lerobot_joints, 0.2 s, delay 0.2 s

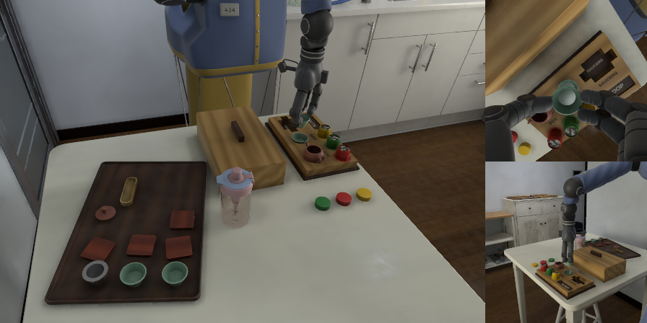R joints 118 20 -111 117 -68 18 52, 631 13 105, 0 0 -100, -69 72 0, 37, tips 0 -31 159, 15 29 160, -15 29 160. Torso joints 502. Camera 1389 -461 636, -73 29 -62, 34 94 3
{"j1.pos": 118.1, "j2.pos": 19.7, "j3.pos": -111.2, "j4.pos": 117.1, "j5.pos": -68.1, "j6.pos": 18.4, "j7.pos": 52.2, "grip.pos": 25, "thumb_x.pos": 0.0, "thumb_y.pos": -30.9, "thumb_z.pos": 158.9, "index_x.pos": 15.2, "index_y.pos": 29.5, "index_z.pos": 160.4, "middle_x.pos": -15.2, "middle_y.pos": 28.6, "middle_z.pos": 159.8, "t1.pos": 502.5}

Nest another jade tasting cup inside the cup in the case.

{"j1.pos": 116.1, "j2.pos": 18.9, "j3.pos": -112.6, "j4.pos": 117.2, "j5.pos": -66.3, "j6.pos": 15.4, "j7.pos": 52.8, "grip.pos": 15, "thumb_x.pos": 0.0, "thumb_y.pos": -26.0, "thumb_z.pos": 157.1, "index_x.pos": 15.2, "index_y.pos": 24.8, "index_z.pos": 159.1, "middle_x.pos": -15.2, "middle_y.pos": 24.8, "middle_z.pos": 158.6, "t1.pos": 502.2}
